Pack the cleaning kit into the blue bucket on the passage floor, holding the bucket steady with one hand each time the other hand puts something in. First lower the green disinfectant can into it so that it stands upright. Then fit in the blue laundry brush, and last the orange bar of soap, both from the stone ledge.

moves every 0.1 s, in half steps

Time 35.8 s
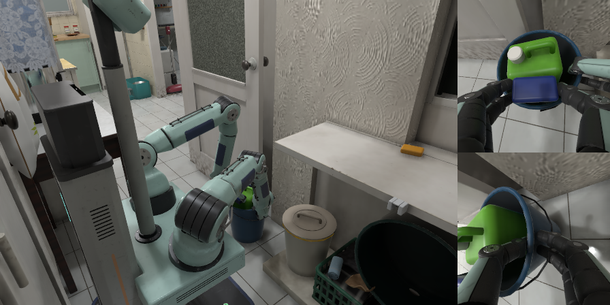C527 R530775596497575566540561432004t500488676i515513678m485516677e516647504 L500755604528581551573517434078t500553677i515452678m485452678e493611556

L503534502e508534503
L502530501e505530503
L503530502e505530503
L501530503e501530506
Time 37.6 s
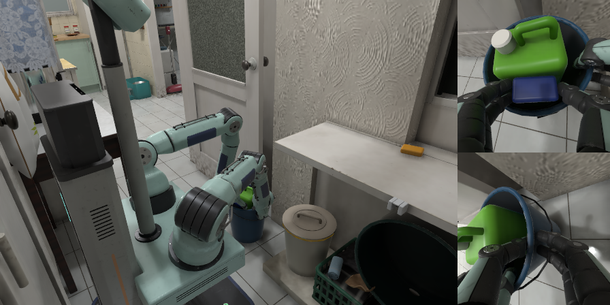C527 R530775596497575566540561432004t500488676i515513678m485516677e516648504 L501767605528581551573517434083t500556676i515450678m485450678e495623558

Lt500507500i500491500m500490500
Li500493500m500493500
Lt500506500
hold
Lt500505500
hold
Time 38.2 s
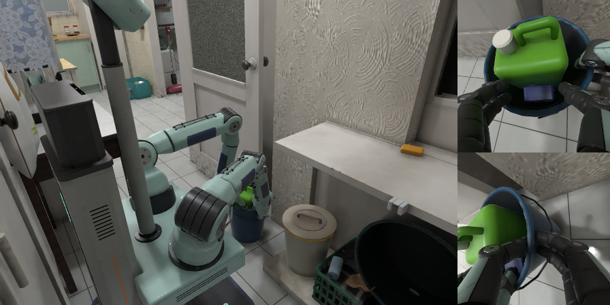C527 R530775596497575566540561432004t500488676i515513678m485516677e516648504 L501767605528581551574516434095t500560677i515443678m485443678e494623558

L500502496500500500500
Lt500504499
Rt500503499i500496499m500496499 L499488494t500497500i500503500m500504500
Rt500501500i500499500m500499500 L498466492t500493500i500507500m500507500
R501496498t500499500i500501500m500501500 L494444494498500503500t500489500i500510500m500510500
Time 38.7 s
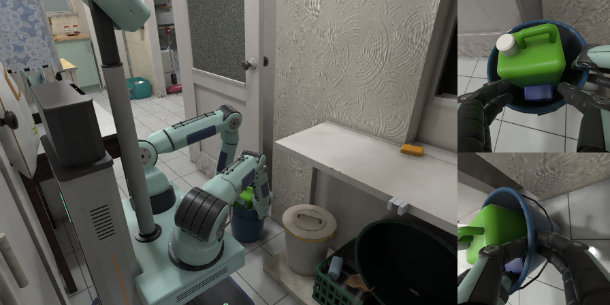C527 R530774596497575566540561432005t500488676i515514678m485517678e516647504 L500762604528581551574516434087t500556677i515447678m485447678e494620558

R501498494 L492434497494498510500t500489500i500511500m500511500
R503490492t500498499i500501499m500500499 L490442505491496518500t500491500i500512500m500512500
R501474487m500501500 L488460512487494525500t500491500i500512500m500512500
R499458483499498497500t500495499i500505500m500505500 L487474518482492529500t500490500i500512500m500512500
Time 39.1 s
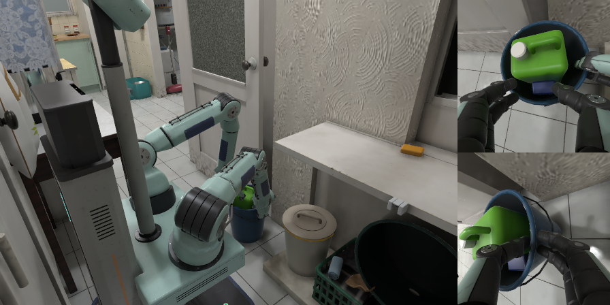C527 R531770594497575566540562432010t500484676i515515678m485517677e516644505 L498752605515588545573521435061t500545677i515460678m485461678e493605554

R494446480501494491500t500489500i500509501m500509501 L488478519479490530500t500489500i500512500m500512500
R489438479503488488500t500486500i500511500m500512500 L486476522480488528500t500488500i500505500m500505500
R485430479504482479500t500487500i500512500m500513500 L481476526480486525500t500495500i500505500m500505500
R482422475505476473500t500489500i500512500m500513500 L480476532478486524500t500495500i500503500m500503500
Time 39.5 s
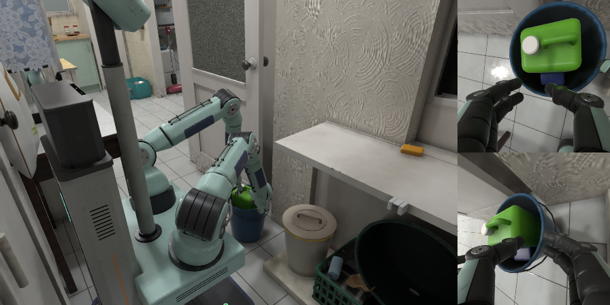C527 R529758590499574568551559437033t500471676i515525678m485528678e508628508 L494748609496594534574525438042t500533677i515468678m485469678e493600551

R478410475507472466500t500490500i500512500m500513500 L474476543477482519500t500498499
R479398473506468464500t500489500i500512500m500512500 L467476553475476510500t500493498i500505499m500505499
R478390475504466460500t500489500i500512500m500512500 L461482558473476498500t500499500i500501500m500501500
R478386475505464458500t500488500i500512500m500512500 L464494558477478484500t500495499i500504499m500503499
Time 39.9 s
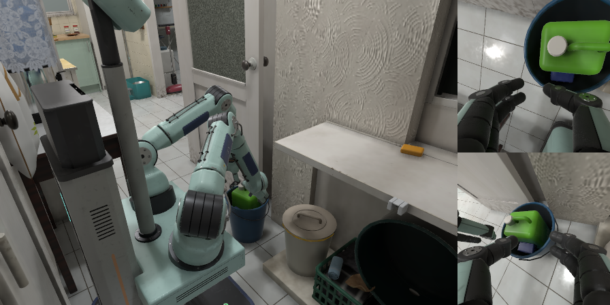C527 R524734584503570571580541457064t500457676i515541678m485545678e490609510 L486743620487598513582518446034t500529676i515473678m485473678e485600563

R479384477505464458500t500488500i500512500m500512500 L470504552484482473500t500501501i500499500m500499500
R482380480502464459500t500490500i500510500m500510500 L477512545487484468500
R484378481500464458500i500507500m500505500 L484514537491488466500e389506584
R488380481499466460500m500501500 L489518533492490464500e391514574
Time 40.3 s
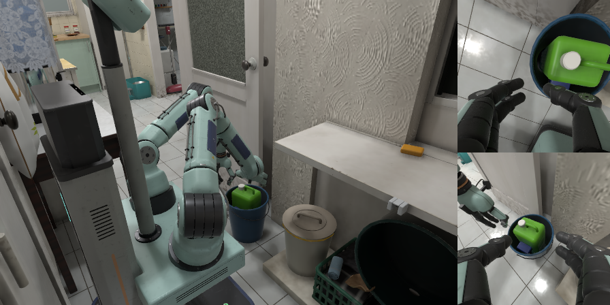C527 R520708579505567574597514481085t500446676i515552678m485555678e474591504 L483746629508600503589494455035t500530677i515472678m485472678e463600583

R492380483499466460500m500499500 L491520525493492465500e387520569
R497376486499466460500m500498500 L494520522494494464500e382528566
R500374486496468460500 L497520520494496464500e379538559
R506374487495468459500m500499500 L498522518494496464500e381548551
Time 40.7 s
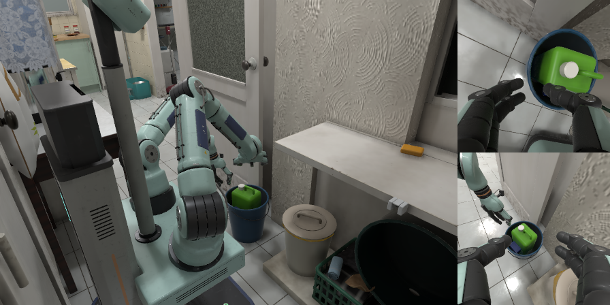C527 R520682576507566575599485505086t500445676i515553678m485554678e465573493 L482750633532595499587471459035t500530677i515472678m485472678e440605595

R512372488495468459500 L499522513494496464500e381558544
R520368487494470456500 L501522510495498462500e379566536
R528364485492470455500 L501520510495498462500
R538364484491470454500 L502516508497498467500
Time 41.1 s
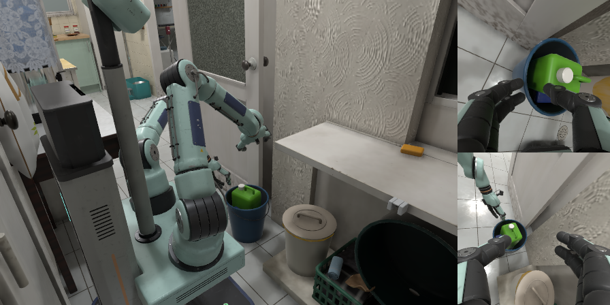C527 R524653573511566574586456527086t500445676i515553678m485554678e462557477 L482754636555584496577448463035t500530677i515472678m485472678e418618603

R551368482490470456500 L502514504497500475500
R560374479489472458500e517454438 L503510502497500482500
R570382475489474458500e511468452 L502508501498500487500
R580390470487476457500
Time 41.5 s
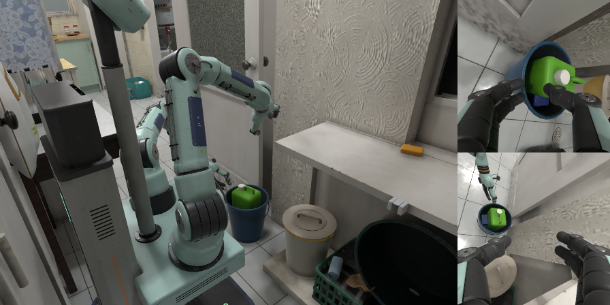C527 R535630568516568572564437545086t500445676i515553678m485554678e466546463 L483756636563577495571440463035t500530677i515472678m485472678e408627604

R596398463485476456500 L498502499
R609408452482474456500
R619422444481474455500e545488481
R625438439480476457500e552492485
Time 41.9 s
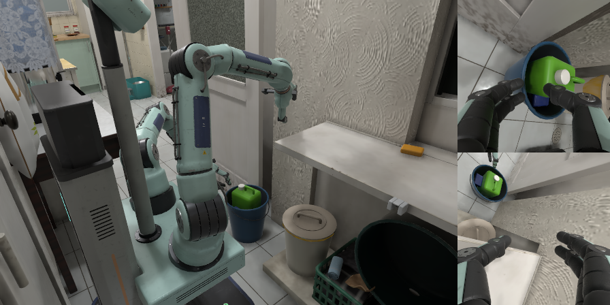C527 R561609557527570567527428564086t500445676i515553678m485554678e474542457 L483756636564577495570439463035t500530677i515472678m485472678e407628604

R628452433480476457500e560494483
R632466427477476457500
R630476423475474461500
R628484422474474463500e576502484
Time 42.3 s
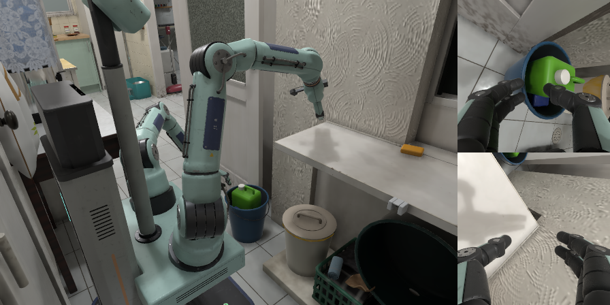C527 R586603543534571561496436577086t500445676i515553678m485554678e488541453 L483756636564577495570439463035t500530677i515472678m485472678e407628604

R630492418473474464500e576508488
R629498417472474466500e578512487
R626504414470472469500e583518488
R620508417469470474500e585524489
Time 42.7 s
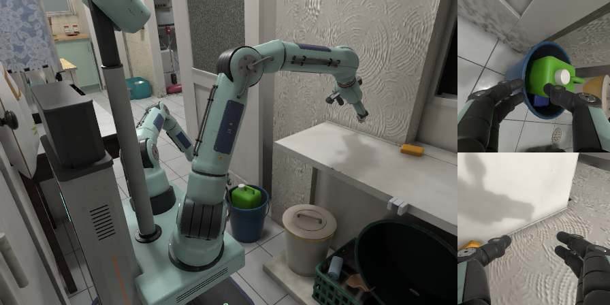C527 R614602526541574553466458584086t500445676i515553678m485554678e506544450 L483756636564577495570439463035t500530677i515472678m485472678e407628604

R612512421471470478500e585528489
R603516425474472481500e580536496
R596516428474472484500e580542496
R590516434477472488500e582548492
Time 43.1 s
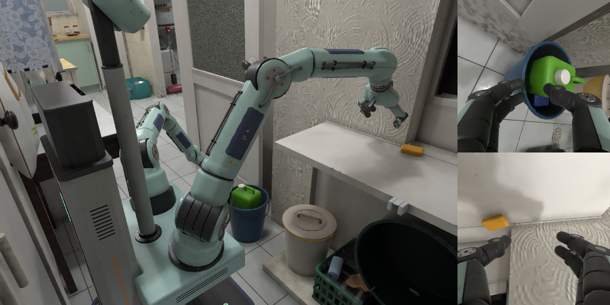C527 R639606507540580546441484579086t500445676i515553678m485554678e524551449 L483756636564577495570439463035t500530677i515472678m485472678e407628604

R581516437480474490500e583548488
R571516445484474492500e579554486
R567514449484476495500e580562484
R561514455486480496500e578566485
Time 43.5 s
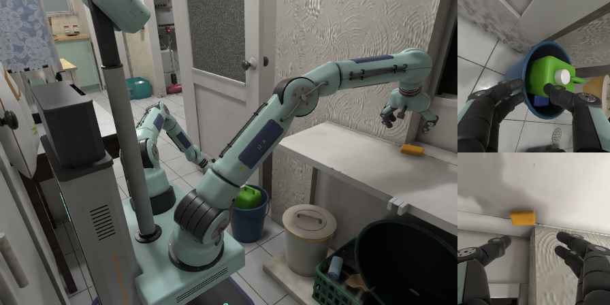C527 R654609496535584542427497568086t500445676i515553678m485554678e542564446 L483756636564577495570439463035t500530677i515472678m485472678e407628604

R548512464490482496500
R527506479494488499500
hold
hold
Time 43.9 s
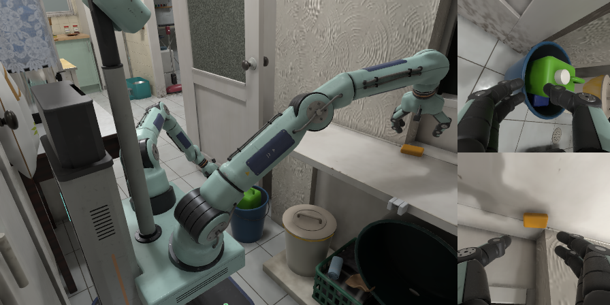C527 R659611492533585541422500563086t500445676i515553678m485554678e552573443 L483756636564577495570439463035t500530677i515472678m485472678e407628604

hold
hold
R500500500
R500502500
R502504501
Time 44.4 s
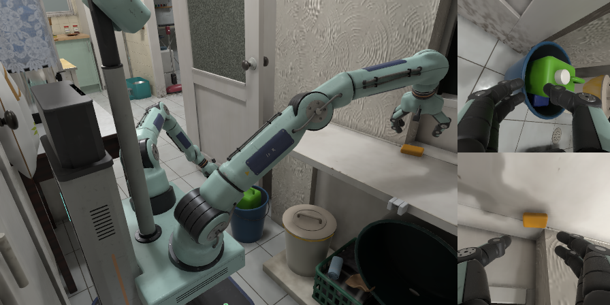C527 R659611492533585541422500563086t500445676i515553678m485554678e552573444 L483756636564577495570439463035t500530677i515472678m485472678e407628604

hold
hold
hold
R499516502501500503500 L502514501
